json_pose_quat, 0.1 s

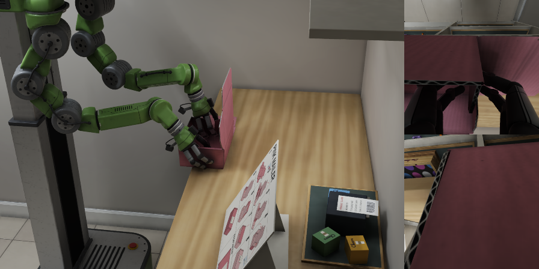R 545 -113 884, 68 -5 -73, 6 100 -2, 7, tips 18 -18 145, 18 5 140, -18 5 143, -18 -17 145. L 524 106 879, 36 -2 -93, 2 100 -1, 16, tips 18 12 140, 18 -20 141, -18 -21 145, -18 24 146. Base. Camera 863 -1796 1931, -17 86 -48, 98 18 -3
{"right": {"position": [0.545, -0.113, 0.884], "rotation": [0.368, 0.023, 0.929, -0.019], "gripper": 0.007, "thumb": [0.018, -0.018, 0.145], "index": [0.018, 0.005, 0.140], "middle": [-0.018, 0.005, 0.143], "ring": [-0.018, -0.017, 0.145]}, "left": {"position": [0.524, 0.106, 0.879], "rotation": [0.185, 0.011, 0.983, -0.007], "gripper": 0.016, "thumb": [0.018, 0.012, 0.140], "index": [0.018, -0.020, 0.141], "middle": [-0.018, -0.021, 0.145], "ring": [-0.018, 0.024, 0.146]}, "base": [0.000, 0.000, 0.000]}

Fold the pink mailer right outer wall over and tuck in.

{"right": {"position": [0.544, -0.113, 0.862], "rotation": [0.375, 0.013, 0.927, -0.004], "thumb": [0.019, -0.014, 0.144], "index": [0.018, 0.009, 0.143], "middle": [-0.018, 0.004, 0.142], "ring": [-0.018, -0.007, 0.142]}, "left": {"position": [0.523, 0.107, 0.866], "rotation": [0.182, 0.012, 0.983, -0.003], "gripper": 0.119, "thumb": [0.019, 0.068, 0.142], "index": [0.018, -0.077, 0.142], "middle": [-0.018, -0.045, 0.147], "ring": [-0.018, 0.046, 0.147]}}
